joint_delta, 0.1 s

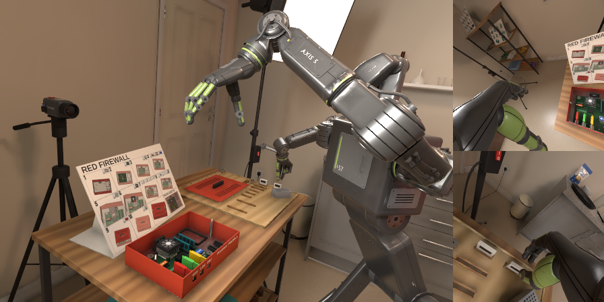R joints 87 133 -116 125 48 -90 135, 40 -589 80, 1 2 -100, -70 -72 -2, 18, tips 15 30 125, 24 63 125, 6 63 125, -10 40 66, -21 39 60. L joints 111 23 -69 72 71 -98 44, 577 120 478, 0 0 -100, -100 0 0, 96, tips 15 12 123, 21 -106 124, 4 -106 125, -13 -107 122, -28 -104 102. Torso joints 442. Base. Camera 708 723 568, -25 -93 -25, -97 23 11

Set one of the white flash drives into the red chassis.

R505490471487486515518501t500500500i500500500m500500500r500501500l501500499 B500500500
